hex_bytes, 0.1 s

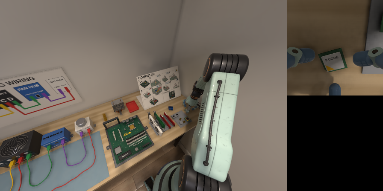R 387 674 512, 0 100 0, -100 0 4, 56, tips 0 -39 142, 30 17 136, -30 17 135. Base. Camera 696, 0 70 71, 100 0 0

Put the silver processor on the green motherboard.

8067FC7FF7FC7F97E89F88008227D9800800800800800800800800800
